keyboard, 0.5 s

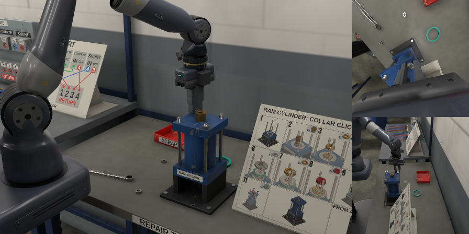R 49 419 1150, 1 100 0, 73 -1 69, 19. Base. Camera 665, -1 36 93, 100 2 0

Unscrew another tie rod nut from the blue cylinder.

> q58 x6
